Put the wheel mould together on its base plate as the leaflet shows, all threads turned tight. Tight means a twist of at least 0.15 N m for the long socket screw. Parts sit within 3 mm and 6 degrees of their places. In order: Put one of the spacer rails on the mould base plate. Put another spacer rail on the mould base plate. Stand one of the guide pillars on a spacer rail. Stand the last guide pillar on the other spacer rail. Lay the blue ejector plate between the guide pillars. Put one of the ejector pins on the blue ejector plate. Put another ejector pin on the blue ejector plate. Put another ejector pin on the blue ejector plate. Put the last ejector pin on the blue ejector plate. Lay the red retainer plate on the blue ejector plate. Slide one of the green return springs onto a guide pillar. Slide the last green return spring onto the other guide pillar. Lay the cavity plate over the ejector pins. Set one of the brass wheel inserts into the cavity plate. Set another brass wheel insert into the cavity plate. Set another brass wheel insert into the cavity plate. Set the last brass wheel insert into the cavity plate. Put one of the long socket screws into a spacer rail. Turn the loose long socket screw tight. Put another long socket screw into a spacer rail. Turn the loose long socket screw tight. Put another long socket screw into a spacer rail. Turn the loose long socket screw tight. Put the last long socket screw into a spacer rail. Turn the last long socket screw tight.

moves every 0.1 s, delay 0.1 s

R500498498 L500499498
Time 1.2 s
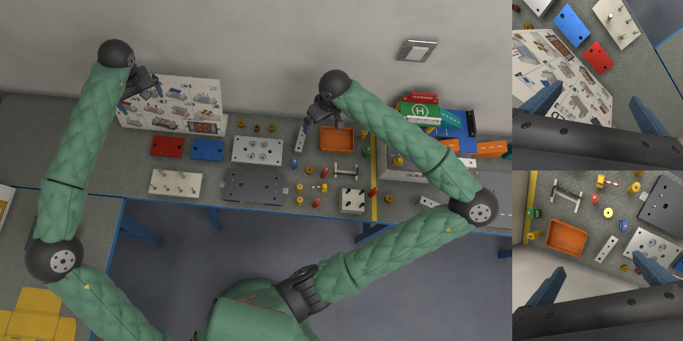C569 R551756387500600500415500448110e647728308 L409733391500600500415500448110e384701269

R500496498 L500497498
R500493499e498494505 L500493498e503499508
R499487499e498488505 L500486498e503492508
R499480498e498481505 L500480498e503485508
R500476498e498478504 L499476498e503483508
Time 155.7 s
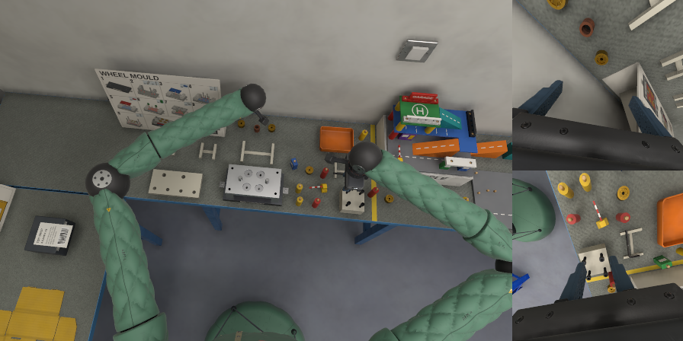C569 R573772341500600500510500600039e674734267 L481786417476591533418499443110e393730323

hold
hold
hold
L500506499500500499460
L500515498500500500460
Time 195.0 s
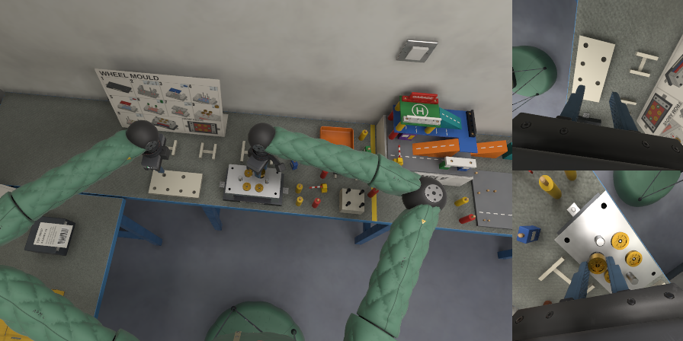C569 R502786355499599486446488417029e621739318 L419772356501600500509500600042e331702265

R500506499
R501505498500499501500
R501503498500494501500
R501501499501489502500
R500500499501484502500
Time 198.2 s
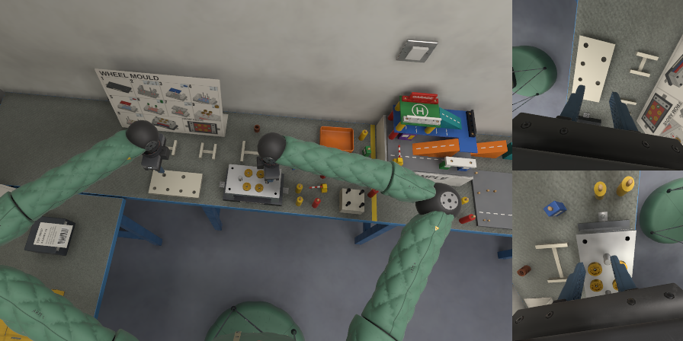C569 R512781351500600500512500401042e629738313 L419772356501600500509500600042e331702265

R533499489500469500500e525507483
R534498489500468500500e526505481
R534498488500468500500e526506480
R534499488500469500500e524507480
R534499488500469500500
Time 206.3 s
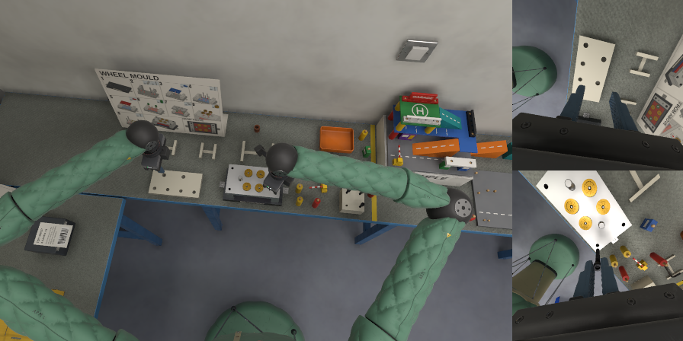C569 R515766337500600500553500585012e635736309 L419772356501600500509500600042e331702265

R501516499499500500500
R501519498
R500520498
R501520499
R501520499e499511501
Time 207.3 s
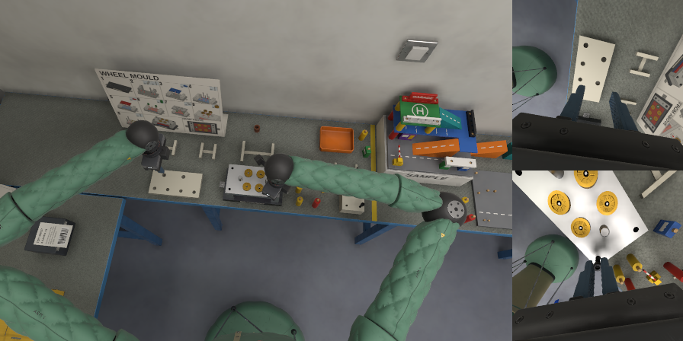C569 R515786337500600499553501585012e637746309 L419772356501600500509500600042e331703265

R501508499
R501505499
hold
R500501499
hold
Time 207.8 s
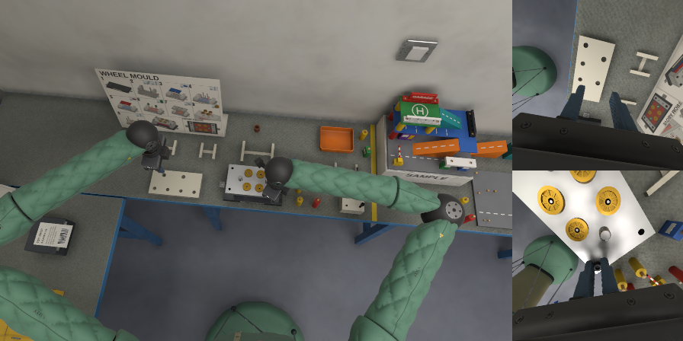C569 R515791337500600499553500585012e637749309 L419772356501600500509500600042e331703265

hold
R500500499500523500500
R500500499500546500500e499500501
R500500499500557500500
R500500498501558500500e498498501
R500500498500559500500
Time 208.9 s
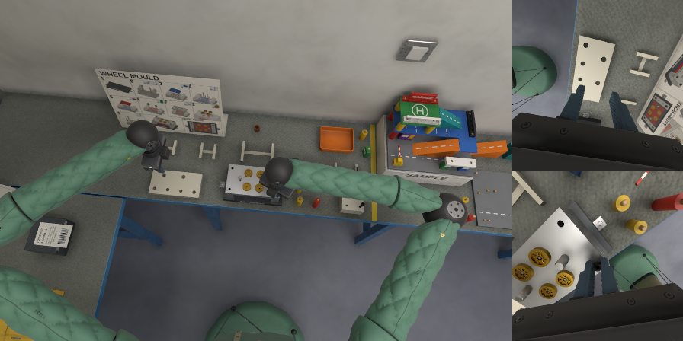C569 R515791337500600500579500439012e637746308 L419772356501600500509500600042e331703265

R499500499500558500500
R499500499500559501500e498500501
R499500499501559501500
R500500499501559500500e498498501
R500500499500560500500
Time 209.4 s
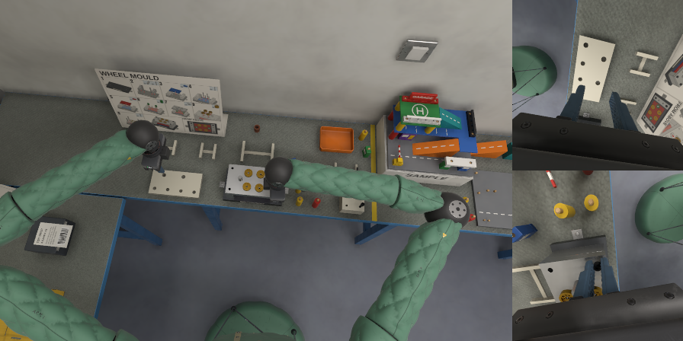C569 R515791337500600500488500401012e637744308 L419772356501600500509500600042e331702265

R499500499500560501500e498498501
R499500499500558501500
R499500499501559501500
R500500499500560500500e498497501
R500500499500558500500
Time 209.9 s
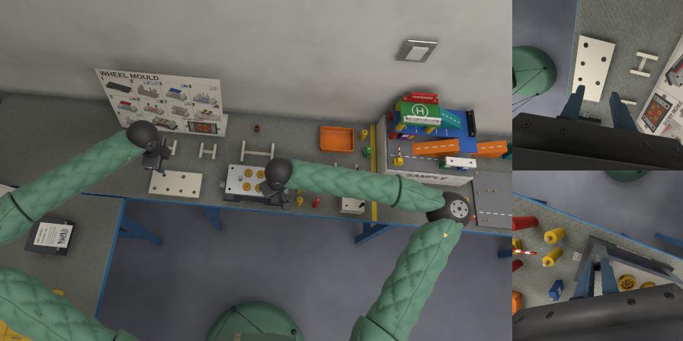C569 R515791337500600500408500461012e637742308 L419772356501600500509500600042e331702265

R500500499500558500500
R500500499501559501500
R500500499501559501500e498499501
R500500499501559501500
R500500499500559500500e499497501
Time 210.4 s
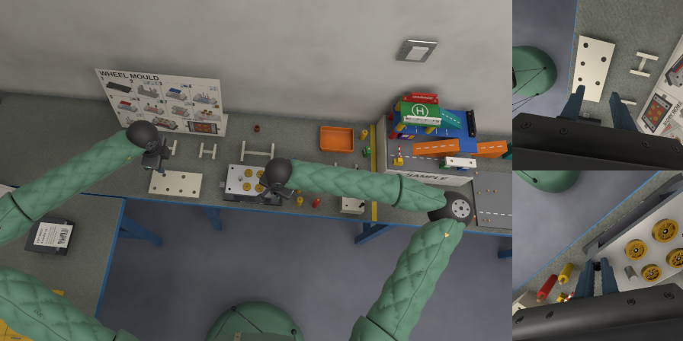C569 R515791337500600500420500560012e637740308 L419772356501600500509500600042e331702265

R500500499500555501500
R500500499500535501500
R500500499500515500500
R500500499500503500500
hold
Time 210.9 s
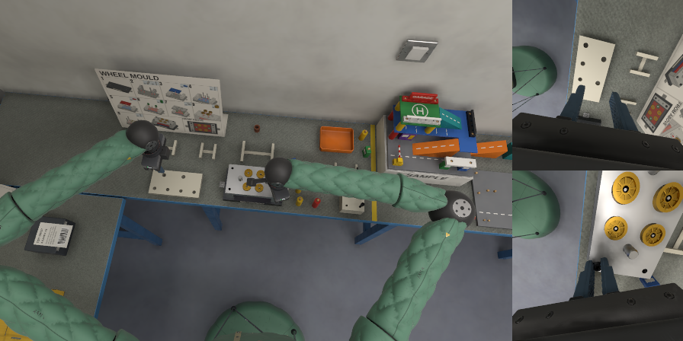C569 R515791337501600500470500595012e637738307 L419772356501600500509500600042e331702265

R500500499500500501510
R500500499500500501508
hold
hold
R501499499500496500500
R501499499500477500500e497501502
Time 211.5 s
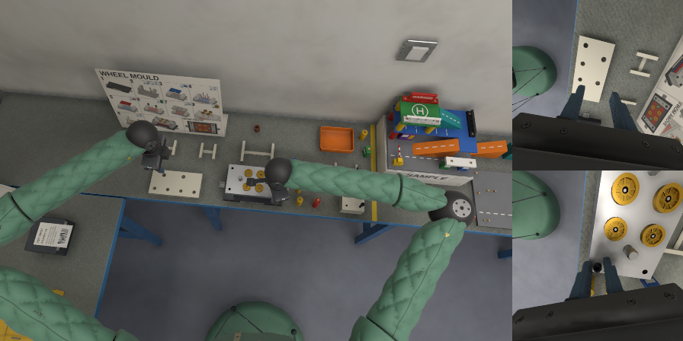C569 R515792337500600500470500595020e638738307 L418773356501600500509500600042e331702265

R501499499500456500500
R501499499500444500500
R501498499500443500500e499509502
R501498499500442500500
R501498499500442500500e498506502
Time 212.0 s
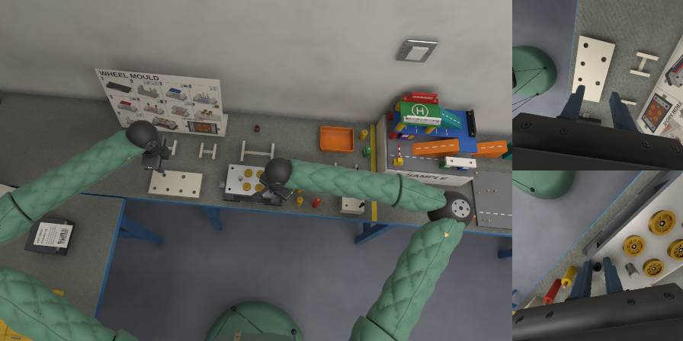C569 R515791337500600500415500552020e637740308 L419773356501600500509500600042e331702265

R501499499500444500500
R501498499500443500500
R501499499500442500500e497505502
R501498499500442500500
R501498499500442500500
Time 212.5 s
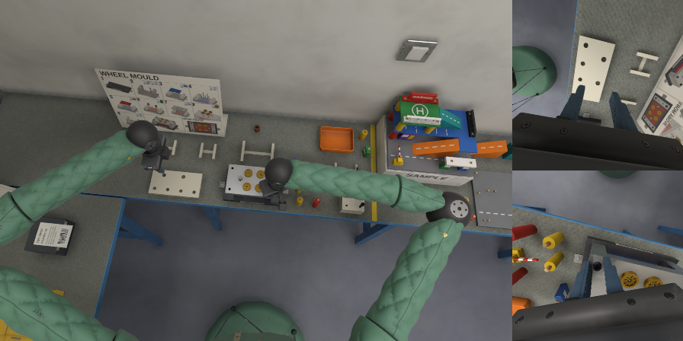C569 R515791337500600500412500453020e638742308 L419773356501600500509500600042e331702265

R501498499500443500500
R501499499500443500500e498507502
R501499499500443500500
R501498499500442500500e497503502
R501499499500443500500
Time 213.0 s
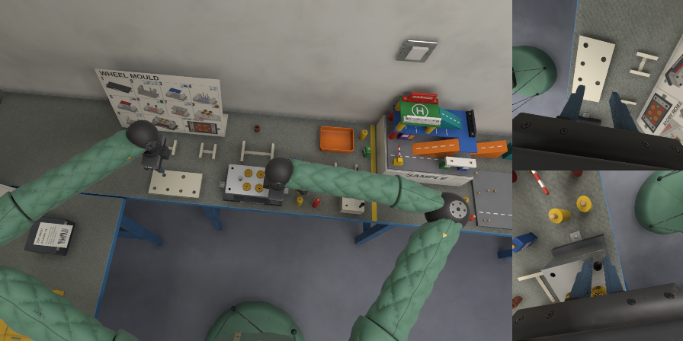C569 R515791337500600500496500400020e638744308 L419772356501600500509500600042e331702265

R500498499500443500500
R501498499500442500500e498507502
R501499499500443500500
R501499499501442500500e499504501
R501499499500442500500
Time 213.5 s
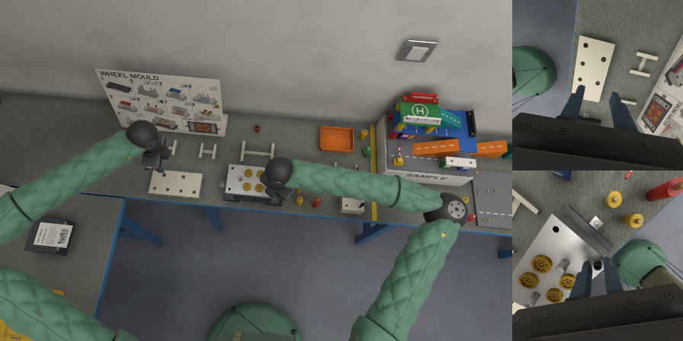C569 R515791337500600500583500445020e637746308 L419772356501600500509500600042e331702265

R501497499500443500500
R501498499500443500500e497506502
R501499499500443500500
R501498499500442500500
R501499499500446500500e499504501
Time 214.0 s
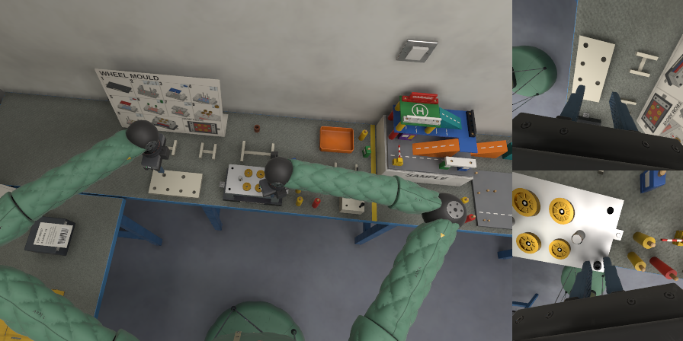C569 R515791337501600500590499544020e637748308 L419772356501600500509500600042e331702265

R501499499500465500500
R501498499500486500500
hold
hold
R501499499500501501480
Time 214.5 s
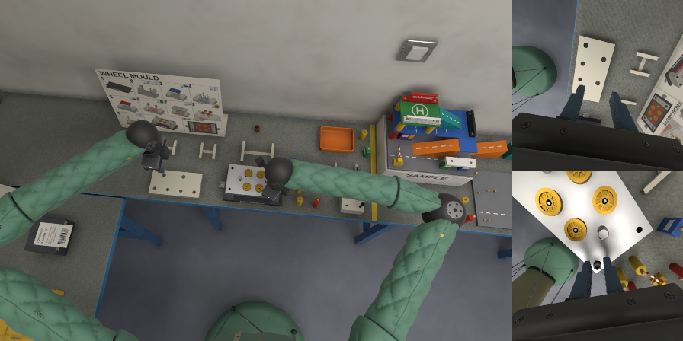C569 R515790337501600500556499583020e637748308 L419772356501600500509500600042e331702265

hold
R501499499500500500500
hold
R501499499500504500500
R501499499500523500500
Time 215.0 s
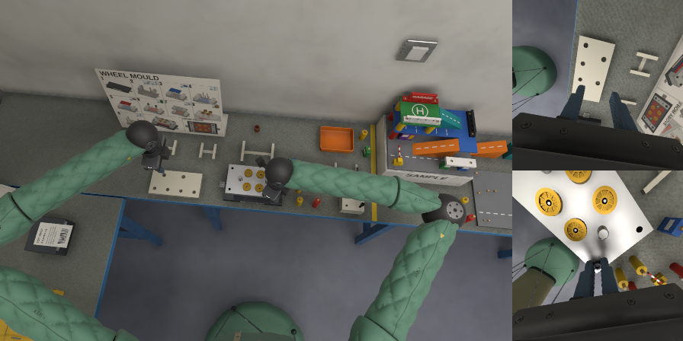C569 R515791337500600500557500582012e637748308 L419772356501600500509500600042e331702265

R501499499500544500500
R501499499500556500500e499499501
R501498499500557500500
R501498499501558500500
R501498499501558500500e498497501
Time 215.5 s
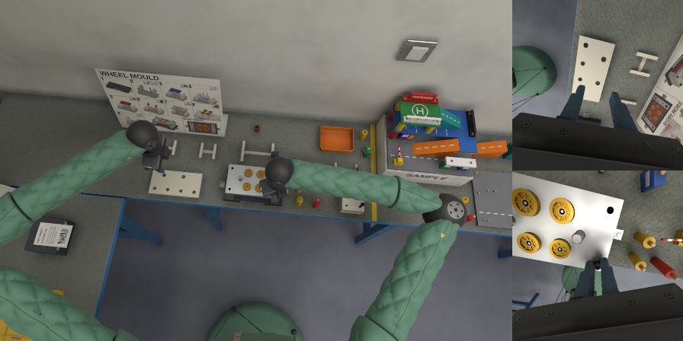C569 R515791337500600500597500524012e637747308 L419772356501600500509500600042e331702265

R501498499500557500500
R501498499500558500500
R501497499500557500500e499497501
R501497499500557500500
R501497499500558500500
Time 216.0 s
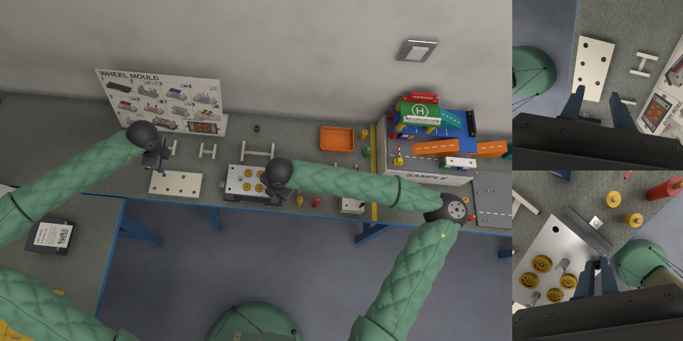C569 R515791337500600500570500429012e637745308 L419772356501600500509500600042e331703265

R501497499500557500500e499498501
R501497499500557500500
R501497499500558500500
R501497499500557500500e499498501
R501497499500558500500
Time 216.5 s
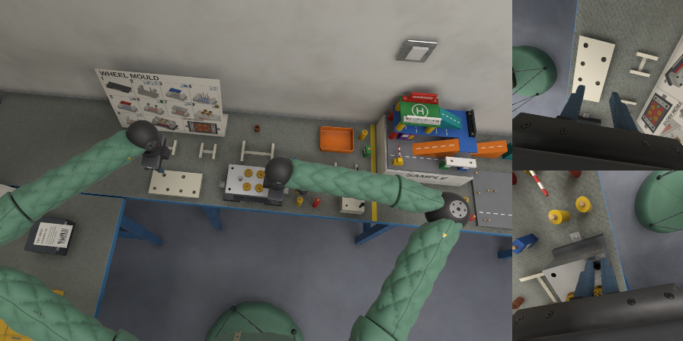C569 R515791337500600500474500404012e638744308 L419772356501600500509500600042e331702265

R501497499500557500500e498495501
R501497499500558500500
R501497499500557500500
R501497499500559500500e499498501
R501497499501557500500
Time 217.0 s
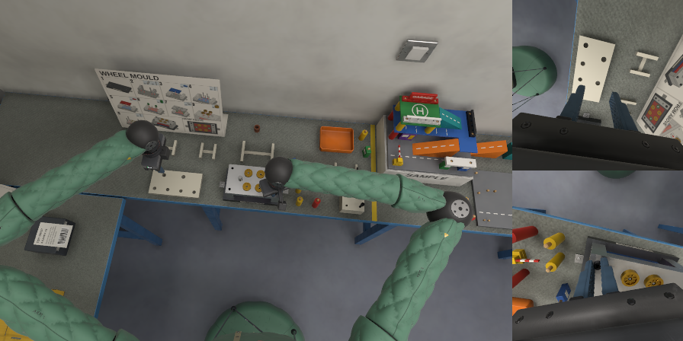C569 R515791337500600500403500475012e638741308 L419772356501600500509500600042e331702265

R501497499501558500500e498496501
R501497499500558500500
R501497499500558500500e498495501
R501497499500559500500
R501497499501553500500
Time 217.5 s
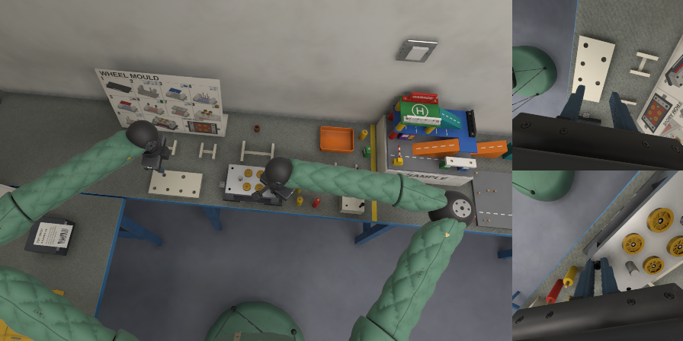C569 R515791337500600500429500571012e638738307 L419772356501600500509500600042e331702265

R501497499501535500500
hold
R501497499500502500500
hold
R501497499500500500510
R501497499500500500508
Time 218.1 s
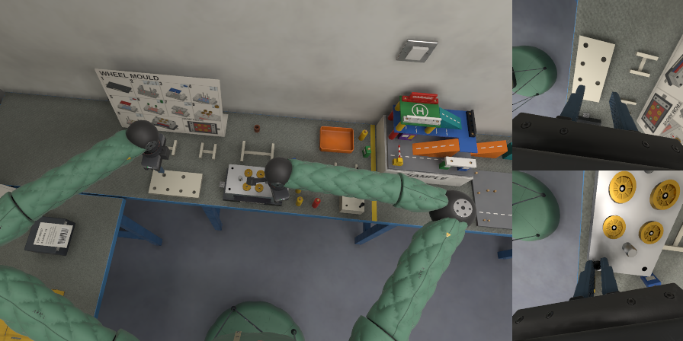C569 R515791337500600500473500596012e638737307 L419772356501600500509500600042e331702265

hold
hold
R501499499500496500500
R501499499500477500500e498504502
R501499499500456500500
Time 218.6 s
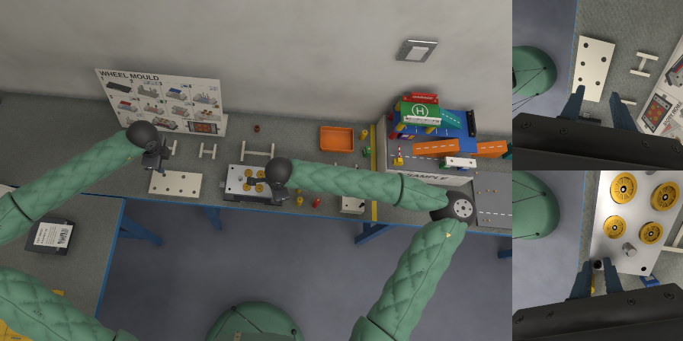C569 R515790337500600500468500595020e638737307 L419772356501600500509500600042e331702265

R501499499500445500500e498506502
R501499499500442500500
R501498499500443500500
R501499499499441500500e499508502
R501499499499442500500
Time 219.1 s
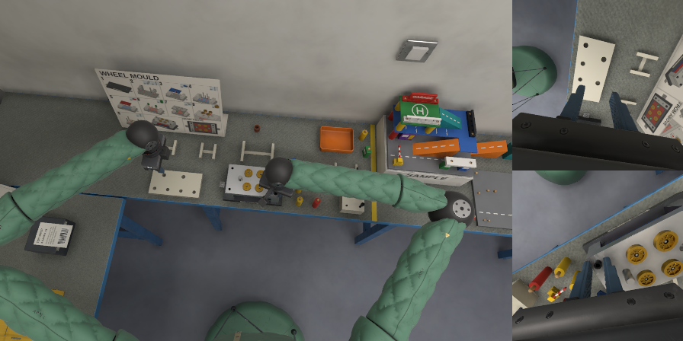C569 R515790337500600501403500525020e638739307 L419772356501600500509500600042e331702265

R500499499500442500500
R500499499500442500500e499506502
R501499499500443500500
R501498499500442500500
R501499499500442500500e499509502
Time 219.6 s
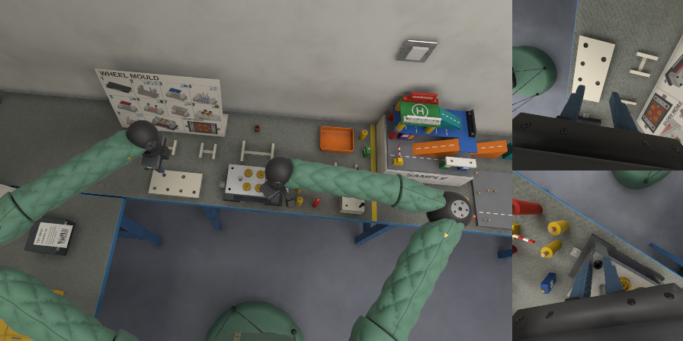C569 R515790337500600500429500429020e638741308 L419772356501600500509500600042e331702265

R501499499500442500500
R501499499500443500500e498506502
R500499499500442500500
R500498499500443500500
R501499499500442500500e497505502
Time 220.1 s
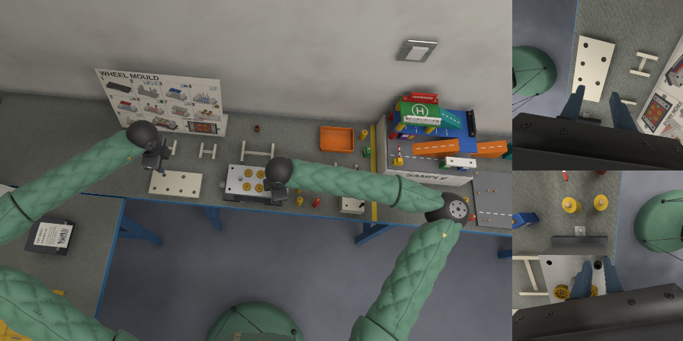C569 R515790337500600500525500403020e637744308 L419772356501600500509500600042e331702265

R501499499500441500500
R501499499500442500500
R501499499500443500500e498507502
R501499499500441500500
R501498499500443501500e498504501
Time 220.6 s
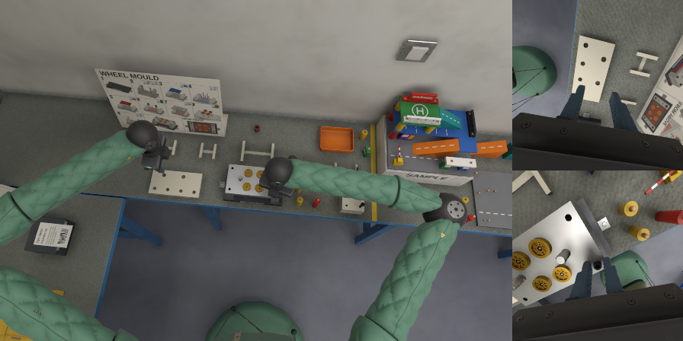C569 R515790337501600500599499483020e637746308 L419772356501600500509500600042e331701265

R501499499500443501500
R501498499500443500500
R501498499501443500500e497506502
R501500499500445500500
R501499499500464500500
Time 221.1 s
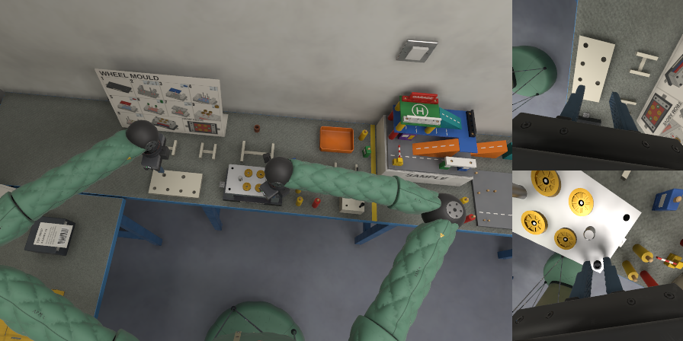C569 R515790337500600500573499569020e637748308 L419772356501600500509500600042e331702265

hold
hold
R501499499500500500500
hold
hold
R501498499500500501480
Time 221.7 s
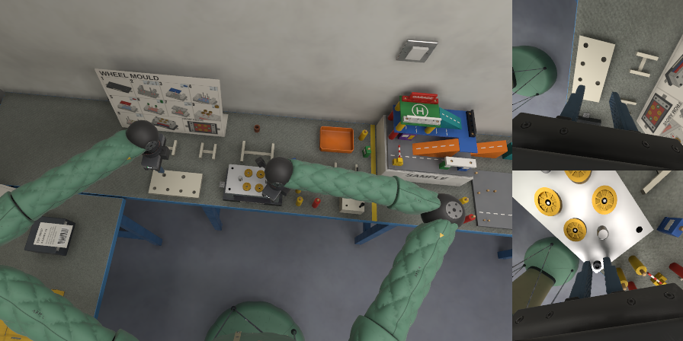C569 R515791337501600500556500583020e637749308 L419772356501600500509500600042e331702265

hold
hold
hold
R501499499500504500500
R501499499500523500500e498497501
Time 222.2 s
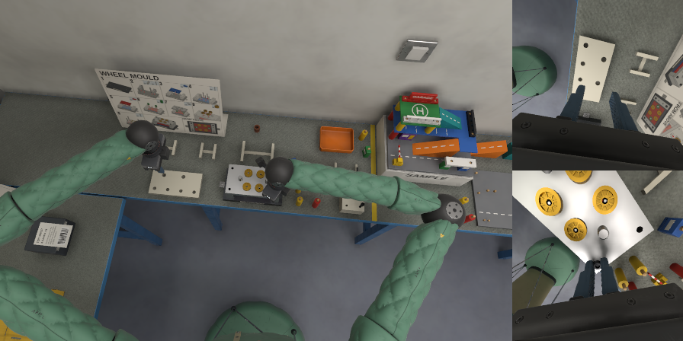C569 R515791337500600500557500582012e637749308 L419772356501600500509500600042e331702265

R501498499500544500500
R501498499500555500500
R501498499500557500500
R501498499500558500500e499498501
R501498499500557500500
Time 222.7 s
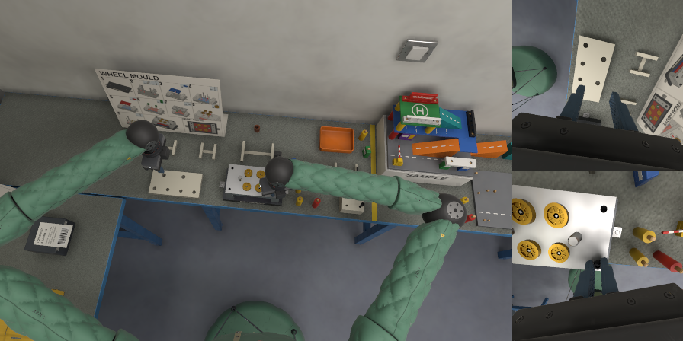C569 R515791337500600500599500514012e637748308 L419772356501600500509500600042e331702265

R501497499500558500500e498495501
R501497499500557500500
R501497499500558500500
R501497499500559500500e499497501
R501497499500559500500
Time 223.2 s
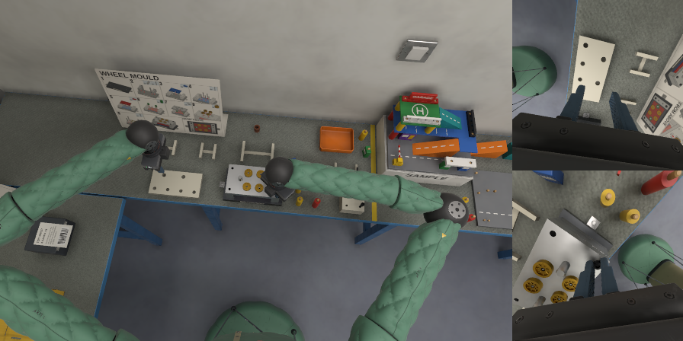C569 R515791337500600500562500422012e638746308 L419772356501600500509500600042e331702265

R501497499500558499500
R501497499500558500500e498497501
R501497499500557500500
R501497499500558500500
R501497499500558500500e499497501
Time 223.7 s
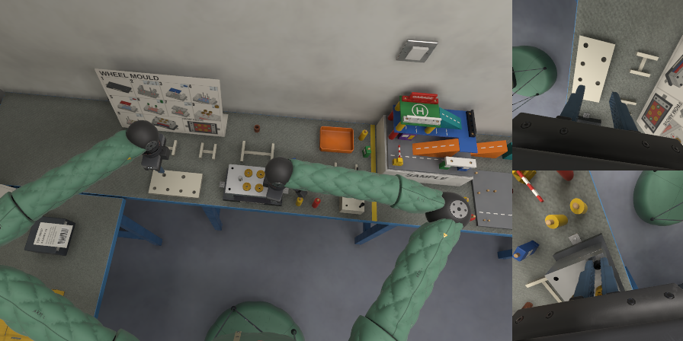C569 R515791337500600500464500407012e638743308 L419773356501600500509500600042e331702265

R501497499500559500500
R501497499500557500500
R501497499500558500500e498496501
R501497499501557500500
R501497499501559500500
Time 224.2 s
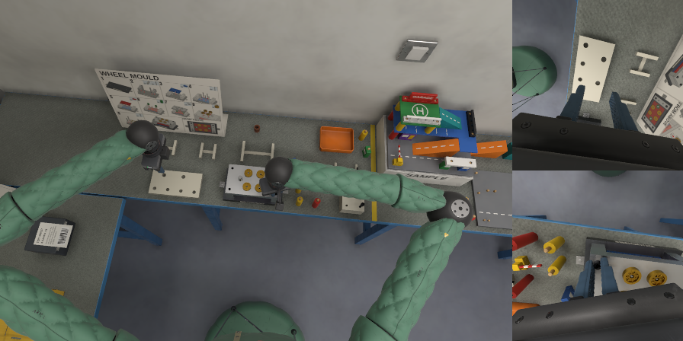C569 R515791337500600500401500484012e638741308 L419773356501600500509500600042e331702265

R501497499500558500500e499498501
R501497499500558501500
R501497499500558500500e498495501
R501497499500558500500
R501497499500554500500
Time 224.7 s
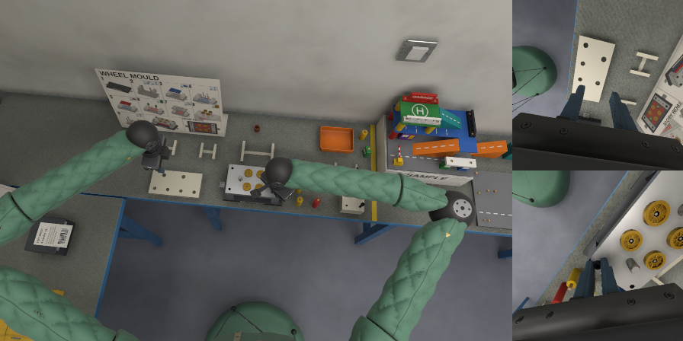C569 R515791337500600500437500577012e638738307 L419772356501600500509500600042e331702265

R501496499501534500500
R501496499501513500500
hold
hold
R501496499500500500510
R501496499500500500508
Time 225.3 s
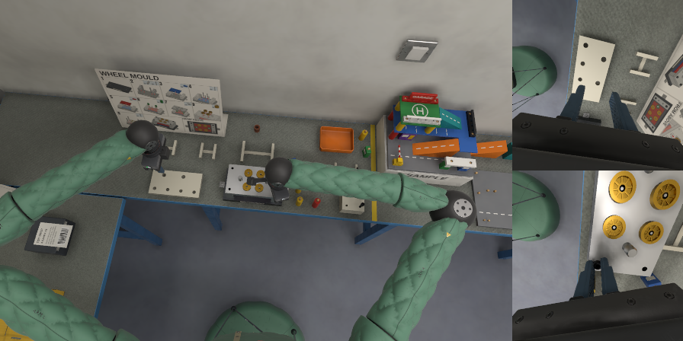C569 R515791337500600500473500596012e638737307 L419772356501600500509500600042e331702265

hold
hold
R501500499500496500500
R501500499500477500500e497502502
R501500499500456500500
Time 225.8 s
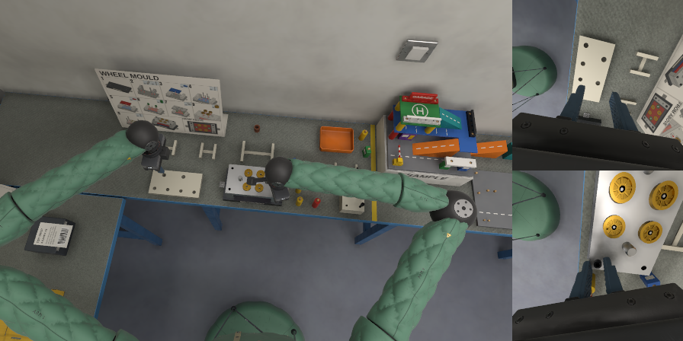C569 R515790337500600500471500596020e638737307 L419772356501600500509500600042e331702265

R501499499500444500500
R501499499500442500500e499509502
R501498499500442500500
R500498499500442500500
R500499499500443500500e496506503
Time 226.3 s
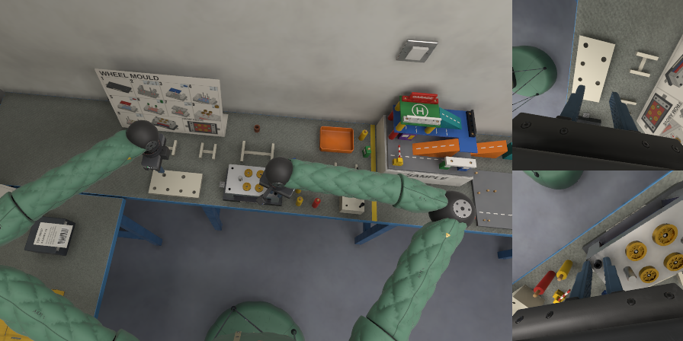C569 R515790337500600500403500525020e638740307 L419772356501600500509500600042e331702265

R501500499500442500500
R501499499500442500500
R501499499500442500500e498508502
R501498499500442500500
R501498499500443499500
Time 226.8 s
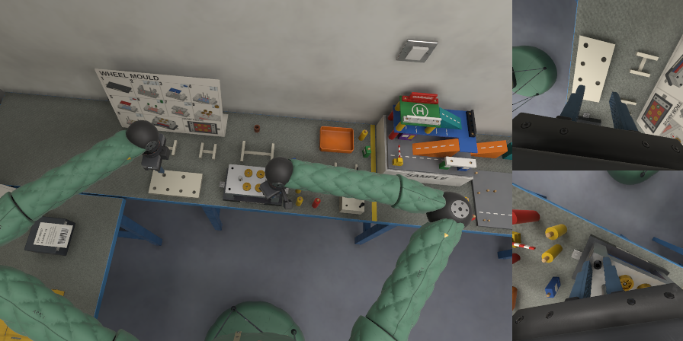C569 R515790337500600500430500429020e638742308 L419773356501600500509500600042e331702265

R501499499500443499500e497507503
R501499499500442500500
R501499499500443500500e497506502
R501499499500442500500
R500498499500442500500e498505502
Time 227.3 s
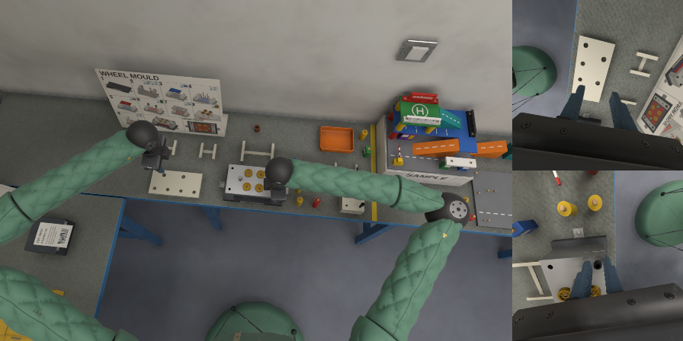C569 R515791337500600500515500401020e638744308 L419773356501600500509500600042e331702265

R501498499500441500500
R501499499500442500500
R501500499500443500500e497506502
R501499499500443500500
R501498499500442500500
